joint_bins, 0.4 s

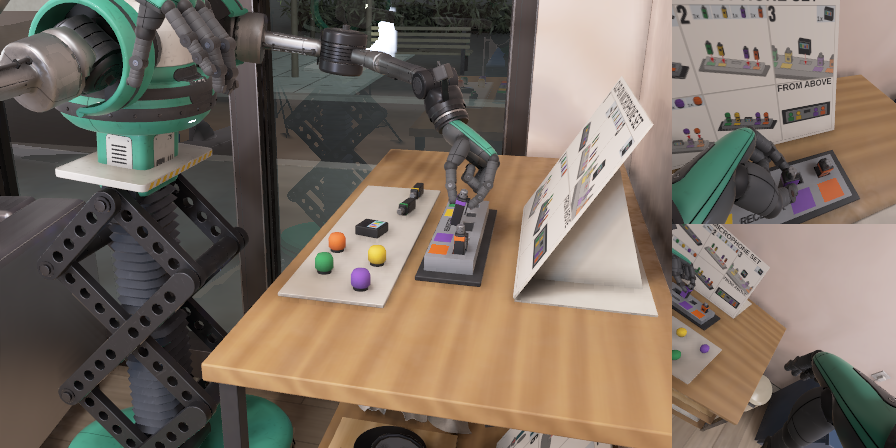R joints -36 77 87 111 90 -98 8, 350 -483 1198, 0 0 -100, 100 0 0, 96, tips 15 -12 123, 21 106 124, 4 106 125, -13 107 122, -28 104 102. L joints 87 15 -87 65 -103 47 -112, 630 -87 954, -16 -58 -80, -98 -1 21, 7, tips 15 -31 124, 15 -61 125, 7 -45 62, -10 -42 56, -22 -42 51. Torso joints 269. Base. Camera 742 -1196 1312, -27 90 -34, 96 28 -1

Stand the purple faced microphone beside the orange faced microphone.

128 128 128 128 128 128 128 255 128 128 128 128 128 128 128 128 128 128 128 128 128 128 128 120 114 135 102 140 118 110 0 128 128 128 128 128 128 128 128 128 128 128 128 128 128 128 128 128 128 128
